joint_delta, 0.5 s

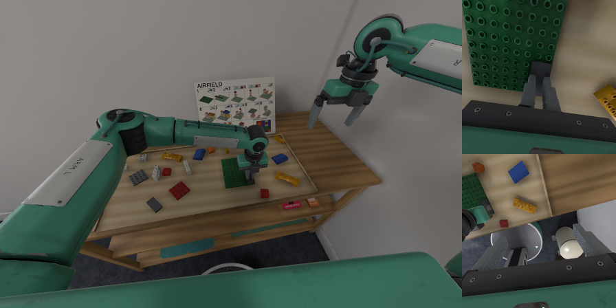R joints 126 63 -108 112 -70 98 -132, 494 -342 299, 0 0 -100, 0 -100 0, 110. L joints 88 1 -103 88 88 -77 91, 510 -124 30, 0 0 -100, 7 -100 0, 12. Torso joints 540. Base. Camera 131 -8 572, 69 -6 -72, -9 -100 0

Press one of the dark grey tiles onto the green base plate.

R503500501501502502502500 L506506507512505492504500 T499 B500500500
